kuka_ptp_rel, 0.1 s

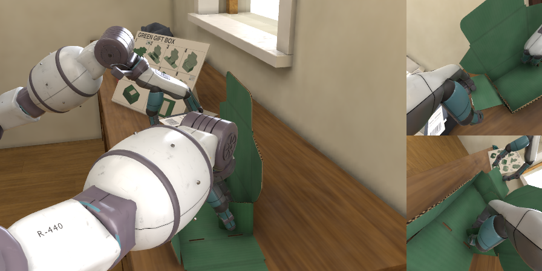R joints 54 41 -54 100 58 -54 -49, 688 -123 31, 37 -13 -92, 11 99 -10, 0, tips 25 46 153, 29 67 155, 6 58 150. L joints 30 22 -18 120 14 -82 19, 649 158 130, 9 -1 -100, -98 15 -9, 59, tips 22 -18 153, 30 -99 154, 6 -97 155. Torso joints 514. Base. Camera 407 -845 535, 28 88 -38, 95 -30 -1

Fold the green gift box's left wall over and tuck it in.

R: GRIP(0.2)
L: PTP_REL {A1 -0.04, A2 0.97, A3 0.88, A4 -0.27, A5 1.71, A6 0.56, A7 -0.99}
L: GRIP(62.3)
SET_base({forward -0.1, left -0.2, turn_left -0.05})
